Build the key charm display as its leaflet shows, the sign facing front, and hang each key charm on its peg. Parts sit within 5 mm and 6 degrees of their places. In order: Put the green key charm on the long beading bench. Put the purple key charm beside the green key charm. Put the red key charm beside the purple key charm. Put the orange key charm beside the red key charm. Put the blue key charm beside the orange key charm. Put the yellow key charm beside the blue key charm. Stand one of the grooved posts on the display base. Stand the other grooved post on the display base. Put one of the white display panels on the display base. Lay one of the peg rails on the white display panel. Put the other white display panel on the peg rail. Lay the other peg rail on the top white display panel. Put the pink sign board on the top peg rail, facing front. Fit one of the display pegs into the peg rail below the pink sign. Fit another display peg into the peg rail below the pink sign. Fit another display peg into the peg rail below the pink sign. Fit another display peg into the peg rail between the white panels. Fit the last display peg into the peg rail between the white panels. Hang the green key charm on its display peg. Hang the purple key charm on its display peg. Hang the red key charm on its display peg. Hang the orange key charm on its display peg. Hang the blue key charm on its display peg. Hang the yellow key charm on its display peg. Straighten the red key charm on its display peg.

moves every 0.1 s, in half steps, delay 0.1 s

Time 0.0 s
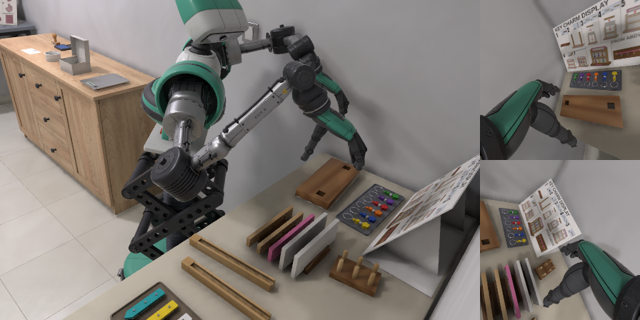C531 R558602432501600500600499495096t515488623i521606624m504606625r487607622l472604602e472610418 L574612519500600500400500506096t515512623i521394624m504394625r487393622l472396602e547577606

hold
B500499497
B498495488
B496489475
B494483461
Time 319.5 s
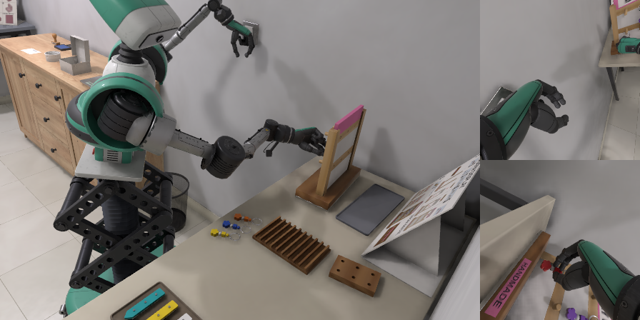C531 R588658536577526442560500580007t515536624i523558625m506557625r490543556l478542550e496630472 L509598629507600498401507492021t515471624i524435625m507435625r490460566l478461559e420609638

R503498497504496499500
R508498493508490497500
R514498486511488496500
R518498485511488496500
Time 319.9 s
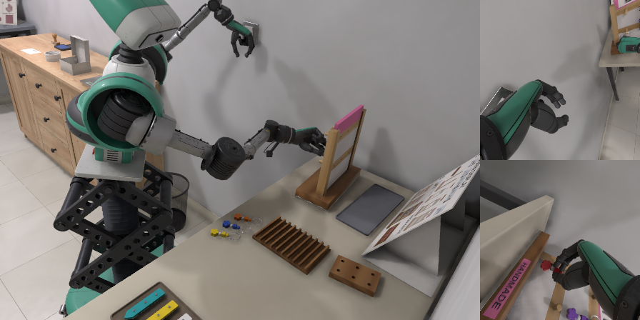C531 R589658536580527446556497583007t516536624i523558625m506557624r490543556l478542550e497630467 L509598629507600498401507492021t515471624i524435625m507435625r490460566l478461559e420609638

R522500484505492496500
R520502484
R515504488499500496500
R511506490499500496500
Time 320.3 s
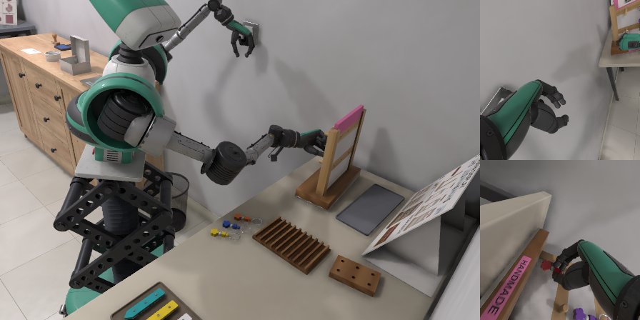C531 R593658533583527451552493585007t516536624i523558625m506557624r490543556l478542550e497630465 L509598629507600498401507492021t515471624i524435625m507435625r490460566l478461559e420609638

R506508494
R503506497t501512496m500495498
hold
hold
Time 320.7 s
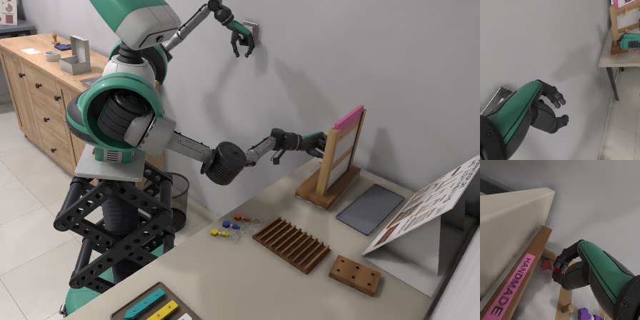C531 R594659532583526451552493585007t516536624i523558625m506557624r490543556l478542550e497630465 L509598629507600498401507492021t515471624i524435625m507435625r490460566l478461559e420609638

hold
hold
hold
hold
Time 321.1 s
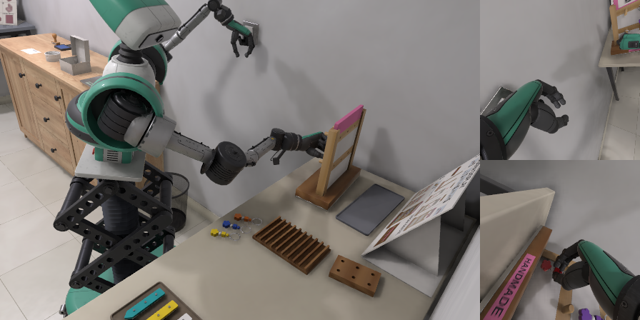C531 R594659532583526451552493585007t516536624i523558625m506557625r490543556l478542550e497630465 L509598629507600498401507492021t515471624i524435625m507435625r490460566l478461559e420609638

hold
Rt501511496m500496498
Rt500505498i500497499m500498499
Rt500499500i500501500m500501500
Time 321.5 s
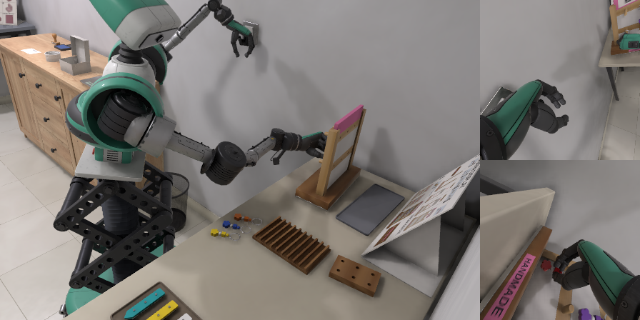C531 R594659532583526451552493585007t516536624i523558625m506557625r490543556l478542550e497630465 L509598629507600498401507492021t515471624i524435625m507435625r490460566l478461559e420609638

Rt500499500
Rt500499500i500502500m500502500
Rt500498500i500502500m500502500
Rt500496500i500504500m500504500
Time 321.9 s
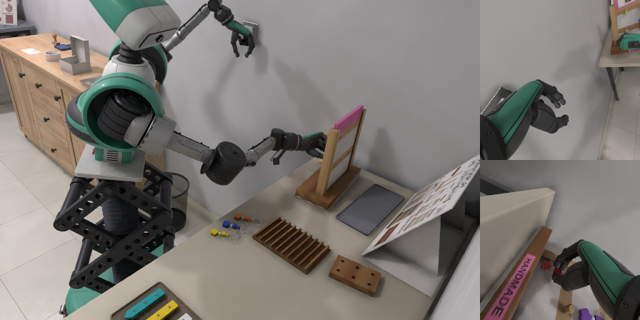C531 R594659532583526451552493585011t515534624i523560626m506559625r490543556l478542550e497630465 L509598629507600498401507492021t515471624i524435625m507435625r490460566l478461559e420609638

Ri500504500m500504500r500499501l500499501
Rr500499502l501497503
Rr500498506l500499504
Rm500501501r500499504l501498504
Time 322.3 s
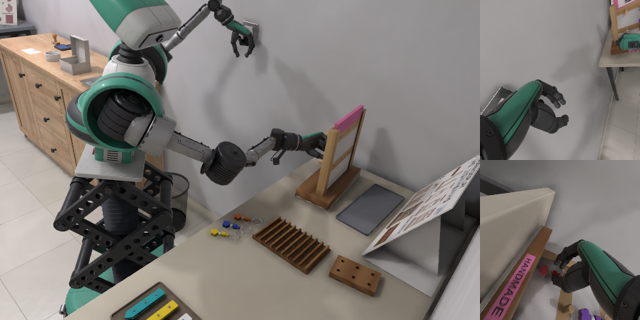C531 R594659532583526451552493585018t515530624i523564626m506563625r490542557l478540552e497630465 L509598629507600498401507492021t515471624i524435625m507435625r490460566l478461559e420609638

R496498501r500499507l500499505
R492498503
R486496507r500499503l500501503
R477492512r500500502l501500502
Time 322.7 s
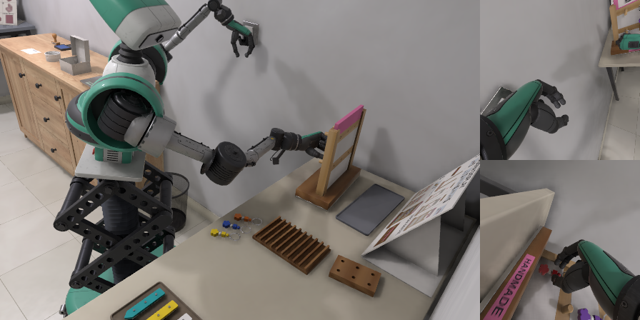C531 R593659532583526451552493585019t515530624i523564626m506564626r490541565l478539558e497631465 L509598629507600498401507492021t515471624i524435625m507435625r490460566l478461559e420609638

R466488518501500502500
R461484520501502504500e500498500
R457480517505506513500e503494501
R455476512508512523500
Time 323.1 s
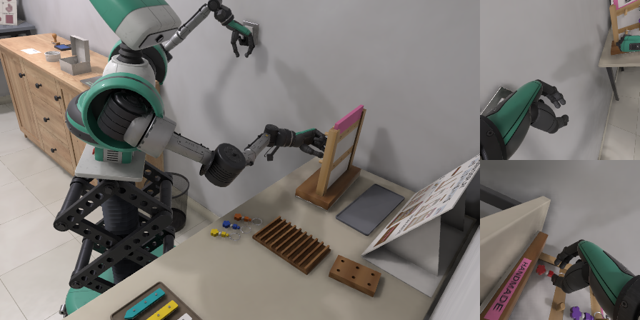C531 R587657536582528451553493584019t515530624i523564626m506564626r490540566l479539559e497631464 L509598629507600498401507492021t515471624i524435625m507435625r490460566l478461559e420609638

R456474501512516534500
R454472491515518543500
R450474473519518548500
R440478457522516551500
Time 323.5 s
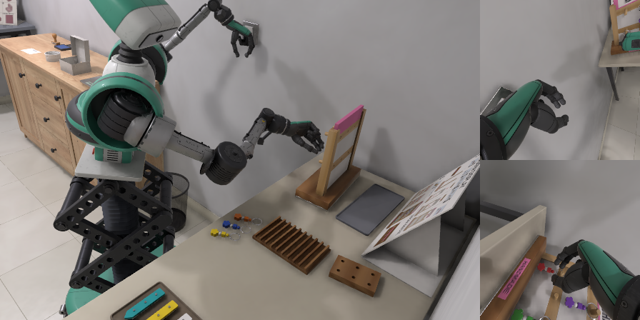C531 R577653535567551446562500578019t515530624i523564626m506564626r490540566l479539559e497630463 L509598629507600498401507492021t515471624i524435625m507435625r490460566l478461559e420609638

R429486436526510550500
R419492421530502549500e485524410
R413500405531498546500
R410504396532494544500
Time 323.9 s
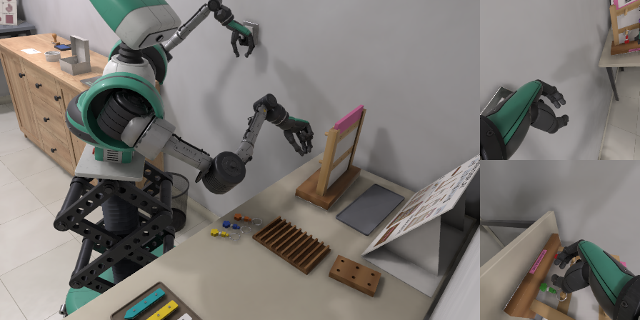C531 R561651522543579457564508577019t515530624i523564626m506564626r490540566l479539559e494634447 L509599629507600498401507492021t515471624i524435625m507435625r490460566l478461559e420609638

R408510390532490542500
R411516387531486540500
R415522386529482539500
R418528383528478537500
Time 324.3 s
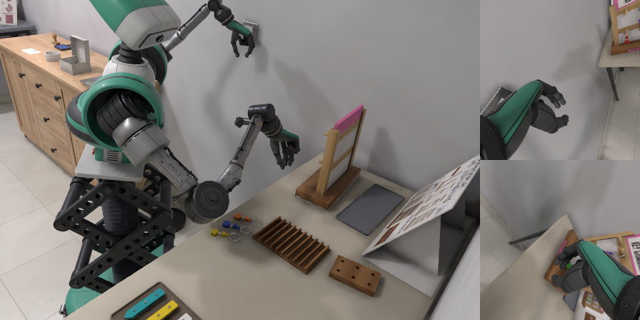C531 R542654501521595478555507584019t515530624i523564626m506564626r490540566l479539559e480639421 L509598629508600498401507492021t515471624i524435625m507435625r490460566l478461559e420609638

R420530382529474534500
R421532384528474532500
R428534394525476529500
R440538409522480526500
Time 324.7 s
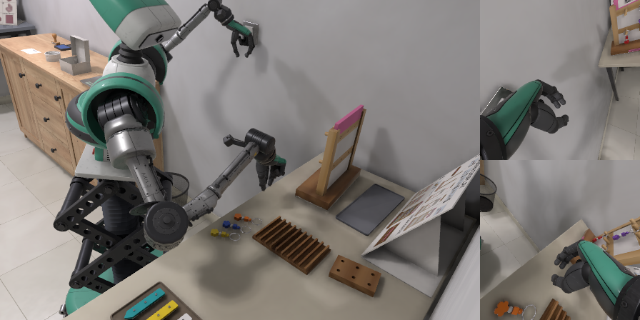C531 R526660479502600499538500593019t515530624i523564626m506564626r490540566l479539559e458632398 L509598629508600498401507492021t515471624i524435625m507435625r490460566l478461559e420609638

R456540429518486521500
R467540450512490515500
R481534471505494509500
R491526486
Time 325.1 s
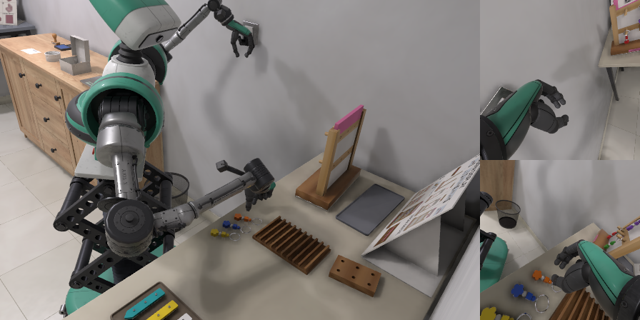C531 R517668467489599510528494596019t515530624i523564626m506564626r490540566l479539559e448627392 L509598629508600498401507492021t515471624i524435625m507435625r490460566l478461559e420609638

R499514496
hold
hold
hold
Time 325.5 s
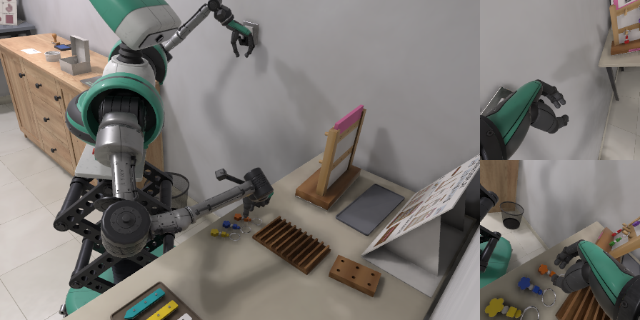C531 R516671466488599509528494596019t515530624i523564626m506564626r490540566l479539559e448627392 L509598629507600498401507492021t515471624i524435625m507435625r490460566l478461559e420609638

R500506500
R502514499498500501500
R502526499496500501500
R500530500
R500524500498500501500
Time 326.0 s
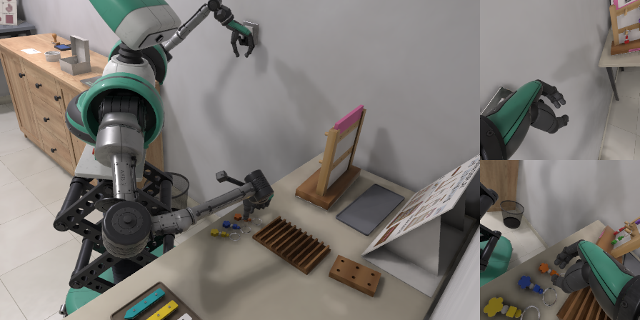C531 R517674465487599508528496596019t515530624i523564626m506564626r490540566l479539559e448629393 L509598629507600498401507492021t515471624i524435625m507435625r490460566l478461559e420609638

R500516500
hold
hold
R500502500m500501500
